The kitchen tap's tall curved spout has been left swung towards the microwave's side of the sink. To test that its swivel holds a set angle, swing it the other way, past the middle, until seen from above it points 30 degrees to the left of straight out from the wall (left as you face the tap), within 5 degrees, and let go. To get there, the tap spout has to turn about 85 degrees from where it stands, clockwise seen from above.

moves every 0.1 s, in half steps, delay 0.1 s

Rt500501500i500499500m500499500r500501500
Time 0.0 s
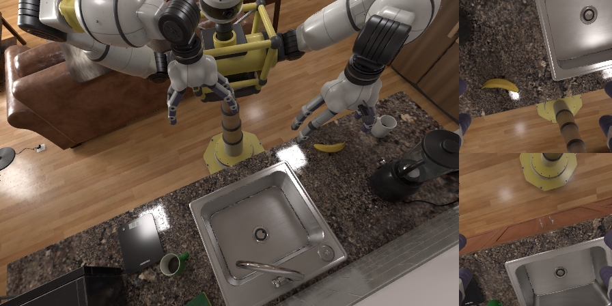C562 R468669389500600500599500516202t529383735i529616735m471616735r471384735e356597425 L582673366500600500401500484202t529617735i529383735m471383735r471617735e648612462

R500498497t500512500i500488500m500488500r500512500
R501496492497498500500
R504494480497494500500t500510499i500489499m500489499r500511499
R506490471494490500500t500506499i500490499m500490499r500510499
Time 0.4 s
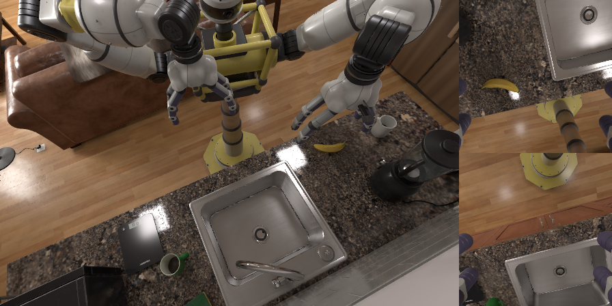C562 R468668387500600499598500518184t529395735i529605735m471605735r471395735e356597425 L582673366500600500401500484202t529617735i529383735m471383735r471617735e648612462

R510486457492488499500t500505500i500489500m500489500r500511500
R512482447489486499500t500506500i500488500m500488500r500512500
R516478436489482499500t500508500i500488500m500488500r500512500
R518472423486478499500t500508500i500488500m500488500r500512500
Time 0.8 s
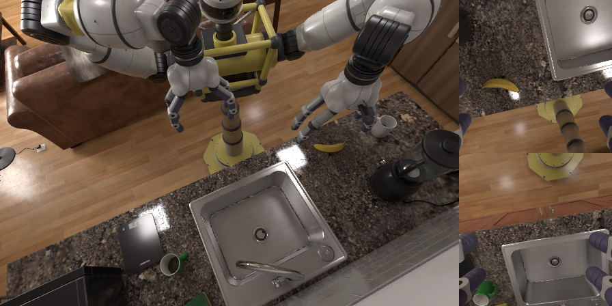C562 R470664377501600493596501528164t529402734i529591735m471591735r471409735e359598422 L582673366500600500401500484202t529617735i529383735m471383735r471617735e648612462

R519470409483476499500t500508500i500488500m500488500r500512500
R521470405483478499500t500508500i500488500m500488500r500512500e524506479
R522468401482478497500t500509500i500488500m500488500r500512500e527506479
R524470402482478497500t500510500i500488500m500488500r500512500e524508479
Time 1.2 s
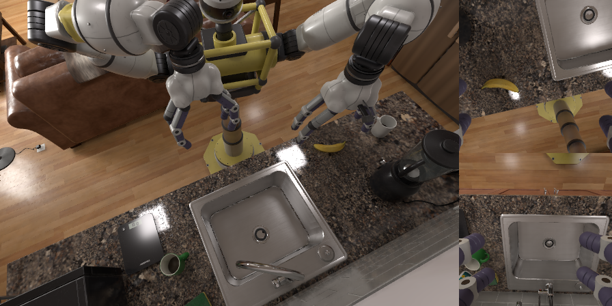C562 R475658357504599485589504545138t529413734i529577734m471577734r471423734e365600415 L582673366500600500401500484202t529617735i529383735m471383735r471617735e648612462

R523470398480478499500t500510500i500488500m500488500r500512500
R523472398480478499500t500510500i500488500m500488500r500512500
R524476400480478496500t500510500i500488500m500488500r500512500
R525478398480478496500t500510500i500488500m500488500r500512500
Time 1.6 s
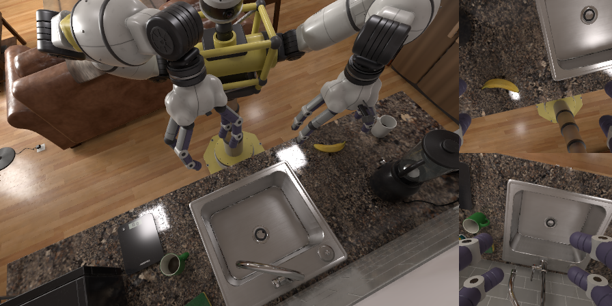C562 R480651334508597475580508560111t529426734i529562734m471562734r471438734e372603408 L582673366500600500401500484202t529617735i529383735m471383735r471617735e648612462

R525480398479480497500t500512500i500488500m500488500r500512500
R527484397479478497500t500512500i500488500m500488500r500512500e526516475
R528490398479478497500t500512500i500488500m500488500r500512500e524518473
R528494398479480497500t500512500i500488500m500488500r500512500e523522469
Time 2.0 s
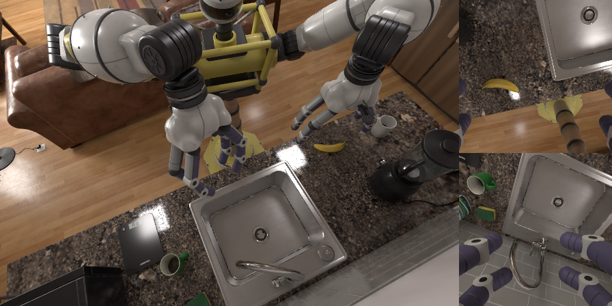C562 R486647311515593467568514572082t529441734i529548735m471548735r471452735e379608400 L582673366500600500401500484202t529617735i529383735m471383735r471617735e648612462

R531502396480478496500t500512500i500495500m500495500r500505500e522526467
R534512399480478496500t500512500i500496500m500496500r500505500
R532520406479478497500t500512500i500498500m500498500r500502500
R531528417479480497500t500502500i500493499m500493499r500507499
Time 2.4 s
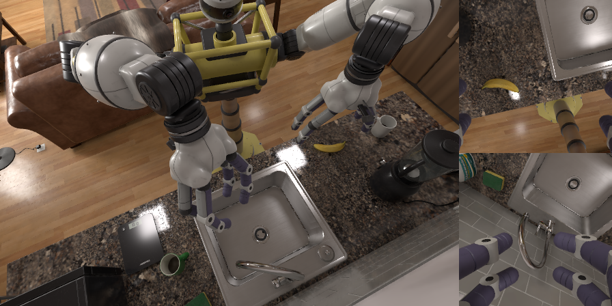C562 R493648288523589461554522581058t529456734i529539734m471539734r471461734e387614392 L582673366500600500401500484202t529617735i529383735m471383735r471617735e648611462

R528532428480482496500t500509497i500482495m500482495r500518495
R527536442483482496500t500504499i500496499m500496499r500505499
R522534455486484496500t500511498i500491498m500491498r500509498
R519534464486488496500t500498502i500511503m500511503r500489503
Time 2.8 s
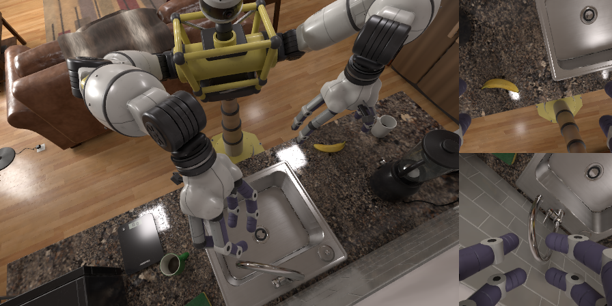C562 R499656273530585456542530586039t529464733i529528732m471528732r471472732e390622385 L582673366500600500401500484202t529617735i529383735m471383735r471617735e648611462

R515530474489490496500
R511524482492492497500
R508518488495494497500
R505514493496496498500
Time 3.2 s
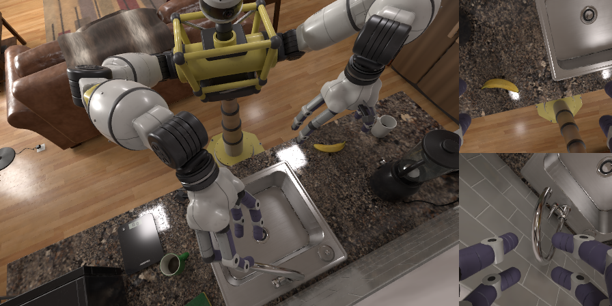C562 R502662268534582453536535587050t529462735i529537734m471537734r471463734e388627381 L582673366500600500401500484202t529617735i529383735m471383735r471617735e648612462

R503506497
hold
hold
hold
R503506495
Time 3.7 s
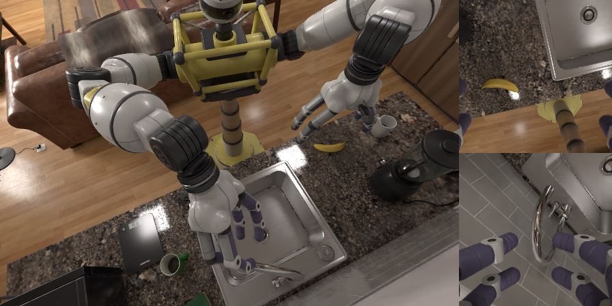C562 R503663267535581452535536587050t529462735i529538734m471538734r471463734e387628380 L582673366500600500401500484202t529617735i529383735m471383735r471617735e648612462

R508516491t500503499i500496499m500496499r500504499
R515532481t500504500i500496500m500496500r500504500
R520546474t500503499i500496499m500496499r500504499
R525554470t500502501i500498501m500498501r500501501
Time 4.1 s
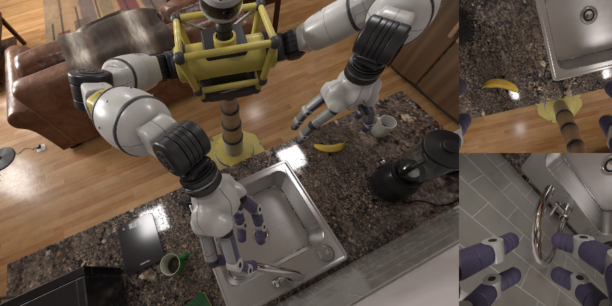C562 R504666265535581453535536587045t529464734i529535734m471535734r471465734e389630379 L582673366500600500401500484202t529617735i529383735m471383735r471617735e648611462

R525554468t500502499i500496499m500496499r500504499
R523548472t500503501i500497501m500497501r500503501
R519542476t500504500i500496500m500496500r500504500
R513534481i500497501m500497501r500503501
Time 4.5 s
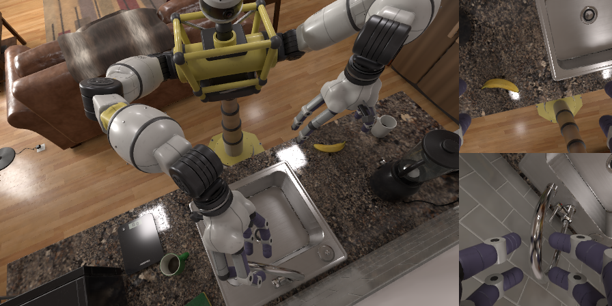C562 R510678258535581453535535587039t529467734i529532734m471532734r471468734e395636375 L582673366500600500401500484202t529617735i529383735m471383735r471617735e648611462

R511524485t500505500i500495500m500495500r500505500
R508516491t500505500i500495500m500495500r500505500
R506510495t500505500i500495500m500495500r500505500
R503504497t500505500i500495500m500495500r500505500
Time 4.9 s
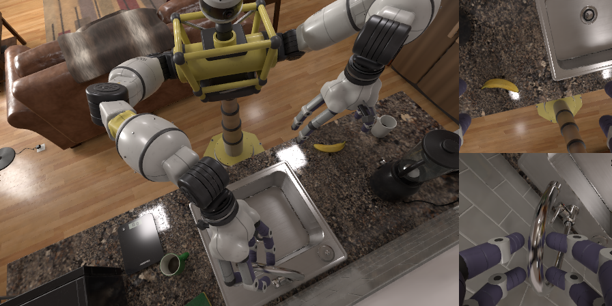C562 R512684255535581453535536587028t529473734i529527735m471527735r471473735e398640373 L582673366500600500401500484202t529617735i529383735m471383735r471617735e648611462

R500500500500502500500t500505500i500495500m500495500r500505500
Rt500505500i500495500m500495500r500505500
Rt500505500i500495500m500495500r500505500
Rt500505500i500495500m500500499r500505500
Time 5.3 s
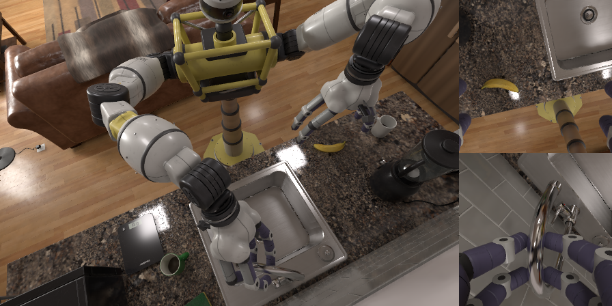C562 R513685255535581452536536586016t529479734i529521735m471522735r471479735e398640373 L582673366500600500401500484202t529617735i529383735m471383735r471617735e648612462

R500500500t500505500i500495500m500501500r500505500
R500500503502502499500t500501500i500499500r500505500
R502500509504506499500i500498500m500499500r500501500e507488508
R503500516506510500500t500504498i500493497m500494498r500505498e511484509
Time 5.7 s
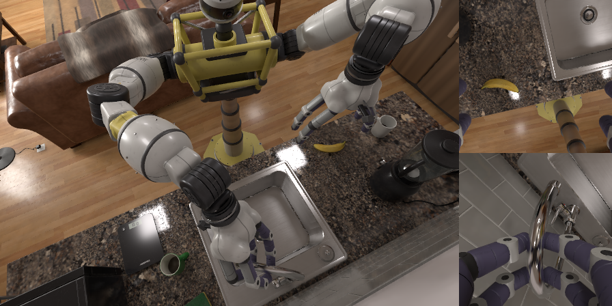C562 R513685255535581452536535586009t529484735i529518735m471522735r471483735e398640373 L582673366500600500401500484202t529617735i529383735m471383735r471617735e648612462

R507498523507514499500t500508497i500488495m500489496r500509496e512486508
R508498525509516498500t500510496i500486494m500487495r500513494e515486508
R509496529513520497500
R513494536514522495500
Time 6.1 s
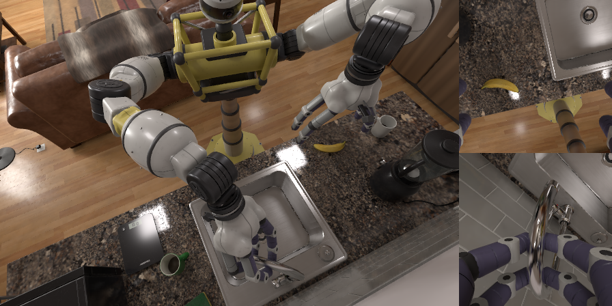C562 R514686259531583454545530584002t529487733i529514734m471517733r471487734e400637374 L582673366500600500401500484202t529617735i529383735m471383735r471617735e648612462

R520494541515526492500t500505498
R523492544516528491500
R527492543518530490500
R531492542516530488500
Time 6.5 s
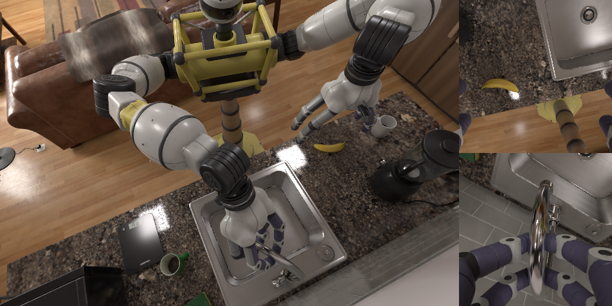C562 R517686266528586457561519577000t529489732i529512733m471515733r471489733e405634376 L582673366500600500401500484202t529617735i529383735m471383735r471617735e648612462

R531492539514528488500r500507497
R534492536512528487500
R537492534512528484500m500494497
R540492531511530482500
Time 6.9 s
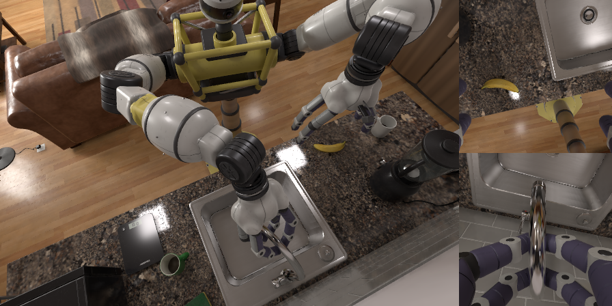C562 R525687275526588461580503560000t529489732i529512733m471514732r471490732e411632379 L582673366500600500401500484202t529617735i529383735m471383735r471617735e648612462

R542492527508528482500
R545492524507528481500
R545492522507528481500m500495498
R547492517505526482500
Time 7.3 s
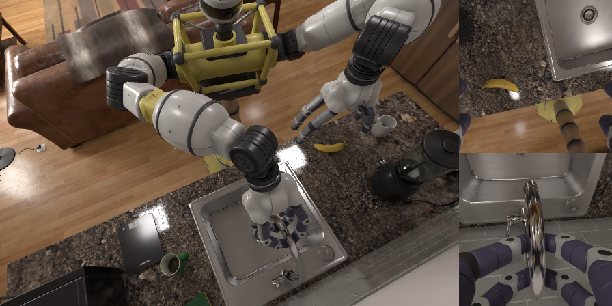C562 R535687280528588461591488539000t529489732i529511733m471513732r471490732e416630380 L582673366500600500401500484202t529617735i529383735m471383735r471617735e648612462

R544494514503524482500
R540494510500522484500
R532494506499518487500
R531494505499516487500
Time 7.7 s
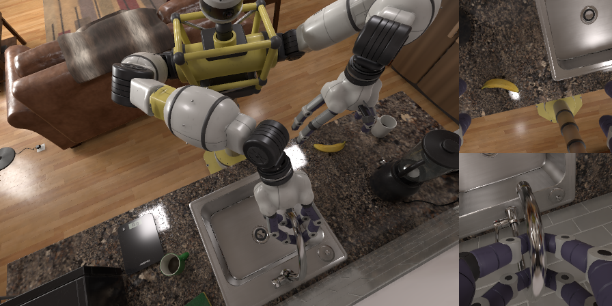C562 R544687281530585457595476519000t529489733i529511733m471513732r471490732e420629382 L582673366500600500401500484202t529617735i529383735m471383735r471617735e648612462

R525494505499512490500e511488512
R520494504498510491500m500495497
R514494504498506494500
R511494504499502496500
